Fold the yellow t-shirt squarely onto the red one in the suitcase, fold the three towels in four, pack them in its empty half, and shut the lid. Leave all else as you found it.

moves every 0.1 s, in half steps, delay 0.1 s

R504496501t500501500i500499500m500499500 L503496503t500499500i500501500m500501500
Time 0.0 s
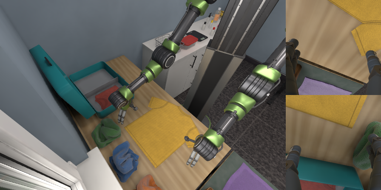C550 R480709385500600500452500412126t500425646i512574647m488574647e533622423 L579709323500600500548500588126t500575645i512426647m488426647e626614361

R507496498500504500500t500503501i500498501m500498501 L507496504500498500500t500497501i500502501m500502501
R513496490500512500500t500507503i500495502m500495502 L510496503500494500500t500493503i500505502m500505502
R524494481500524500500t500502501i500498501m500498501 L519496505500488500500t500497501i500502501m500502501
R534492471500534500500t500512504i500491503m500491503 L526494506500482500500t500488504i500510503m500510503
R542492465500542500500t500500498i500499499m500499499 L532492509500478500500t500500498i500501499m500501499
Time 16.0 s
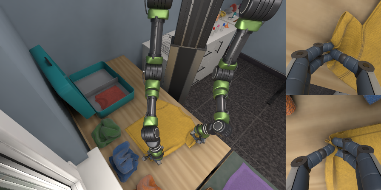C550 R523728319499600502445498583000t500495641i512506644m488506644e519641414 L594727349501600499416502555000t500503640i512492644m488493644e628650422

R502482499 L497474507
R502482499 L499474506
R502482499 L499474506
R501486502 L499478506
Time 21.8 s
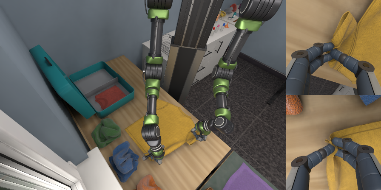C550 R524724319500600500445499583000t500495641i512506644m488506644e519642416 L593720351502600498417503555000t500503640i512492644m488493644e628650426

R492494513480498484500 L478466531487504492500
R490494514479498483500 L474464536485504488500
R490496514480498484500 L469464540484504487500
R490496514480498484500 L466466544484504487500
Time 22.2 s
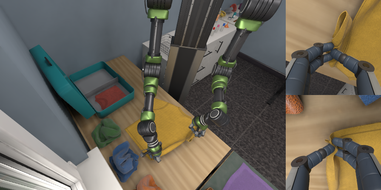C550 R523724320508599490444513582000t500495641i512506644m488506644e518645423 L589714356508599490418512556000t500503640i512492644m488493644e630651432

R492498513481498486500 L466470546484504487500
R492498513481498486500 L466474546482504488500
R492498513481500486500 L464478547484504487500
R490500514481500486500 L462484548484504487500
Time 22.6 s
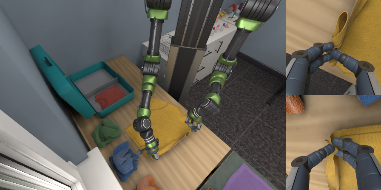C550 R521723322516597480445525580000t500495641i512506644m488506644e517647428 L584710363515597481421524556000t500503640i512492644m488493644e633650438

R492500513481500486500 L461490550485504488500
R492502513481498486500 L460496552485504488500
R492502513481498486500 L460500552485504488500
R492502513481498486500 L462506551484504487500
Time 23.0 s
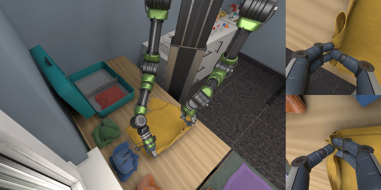C550 R520724323523593471447538576000t500495641i512506644m488506644e516648432 L578709370522594473424534556000t500503640i512492644m488493644e637650440

R492504513481498486500 L461512550484504487500
R493504512481498486500 L463518550484504487500
R493504512481500486500 L465524549486504485500
R493506512481500486500 L466528546484504487500
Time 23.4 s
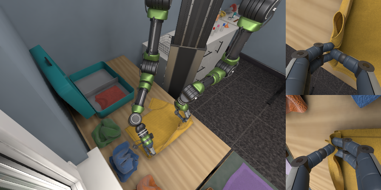C550 R519724325531587462450549571000t500495641i512506644m488506644e516648434 L572711378529589464429545554000t500503640i512493644m488494644e638650439

R493506512481500486500 L466532544483504485500
R492508510481498486500 L469538540483504485500
R492508510481498486500 L472542537485504484500
R494508509481498486500 L476544533485504484500
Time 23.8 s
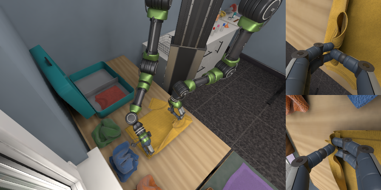C550 R518726326537580454454560565000t500495641i512506644m488506644e514648434 L567717384535582456434556551000t500503640i512493644m488494644e636650435

R495508508481500486500 L479546530486504485500
R495506508482500488500 L482542524487502487500
R497506507486500490500 L489538519489502490500
L493524512
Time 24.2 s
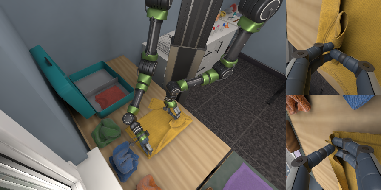C550 R517727327543573446458569559000t500495641i512506644m488506644e512647432 L563724388541576449440564547000t500503640i512493644m488494644e632651433

L498514508
R501498502497500499500
hold
hold
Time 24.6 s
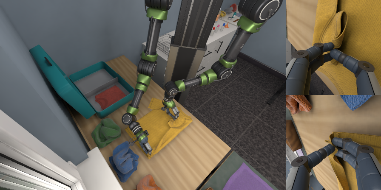C550 R517727327544571445459571558000t500495641i512506644m488506644e512647431 L563725388542575448440566546000t500503640i512493644m488494644e631651433

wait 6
R499500503 L501500502499500498500
R497500507 L502502499
R495502510 L502504499
R493502512 L502506499
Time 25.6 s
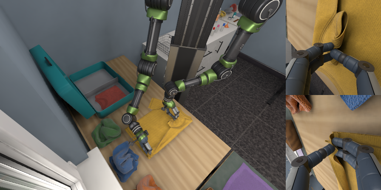C550 R516727327544571445459571558000t500495641i512506644m488506644e512647432 L563726388542574448441566546000t500503640i512493644m488494644e630651433

R493502512 L503506501
R494500509 L503504501
R495500508
hold
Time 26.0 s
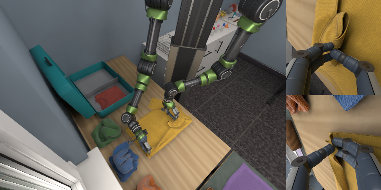C550 R515728329544571445459571558000t500495641i512506644m488506644e512647432 L563727388542574448441566546000t500503640i512493644m488494644e630651433

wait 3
Rt500520488i500481490m500481490 Lt500481489i500519491m500518490
R501496502t500518489i500482491m500483491 Lt500483490i500517492m500517491
Rt500513494i500488494m500488495 L501498502t500489495i500512495m500512495
R501494502t500499501i500500499m500501500 L499496503t500503502i500501500m500500499
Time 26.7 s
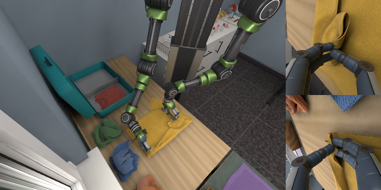C550 R515728329544571445459571558000t500495641i512506645m488506644e512647433 L563727388542574448441566546000t500503640i512493644m488493645e630651433

Rt500490504i500508502m500509502 L499494503t500513505i500493502m500492502
R501494504t500487505i500510502m500510502 Lt500515505i500492502m500490502
R501494504t500484504i500513502m500513502 L499494503t500518504i500488502m500487502
R499494506t500492502i500507501m500506501 L499496506t500507502i500494501m500494501
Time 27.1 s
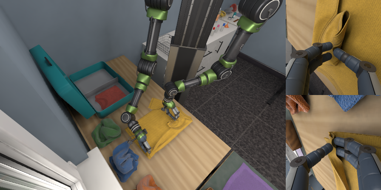C550 R515727329544571445459571558011t500486645i512513646m488513646e512648433 L563726388542574448441566546010t500514645i512487646m488487646e630651433

R497494507504500502500t500495500i500506500m500506500 L495496508504500502500t500506500i500494500m500494500
R495494510509500506500t500498500 L495496510507500507500i500496500
R492494513514500510500t500498500m500503500 L492496513512500511500m500497500
R489494517516500513500t500497500i500503500m500503500 L491498515516500513500t500502500i500497500m500497500
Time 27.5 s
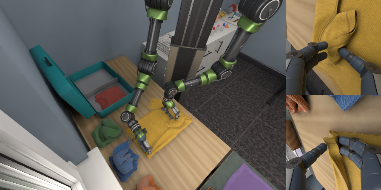C550 R514726331543573447458568559025t500479646i512520646m488520646e513648436 L562726389541576449440564548025t500522645i512480647m488480647e631651433

R488494518518500517500t500498500i500502500 L488498518519500514500
R488496518520500516500i500502500m500502500 L489498519519500514500t500502500i500498500m500498500
R488496515517500515500 L488498518516500513500
R491498515515500512500 L491498515512500511500
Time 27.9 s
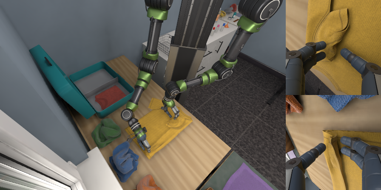C550 R512726333537581454452559566029t500476646i512523647m488522647e515649439 L560725392535583457435554553029t500523645i512477647m488478647e632651433

hold
R497498507 L497498507
hold
hold
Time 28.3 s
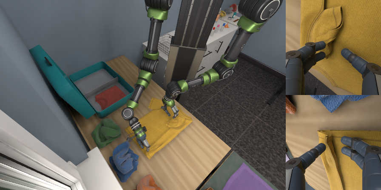C550 R511726335533585459450553568029t500476646i512523647m488523647e515649440 L559725393531586461433550556030t500524645i512477647m488477647e633651434

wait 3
R503498501
hold
hold
R495490510504500502500 L492490513505498504500
R485480522507500507500 L481482526507496507500
R475470535514500510500 L470472541512492514500
